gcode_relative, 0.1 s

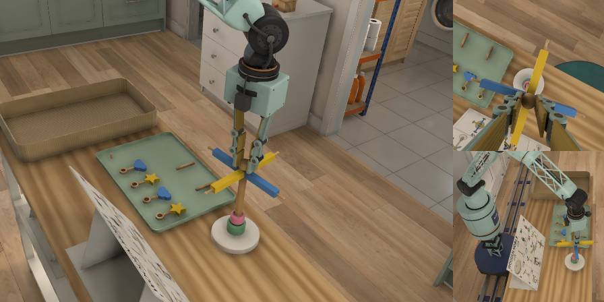R 803 -355 271, 0 0 -100, 34 -94 0, 28. Camera 195 -1042 946, 51 64 -58, 82 -57 9

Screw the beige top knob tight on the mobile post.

G91 G1 X0.0 Y0.0 Z0.0 A0.1 B0.1 C-0.1 S50.3
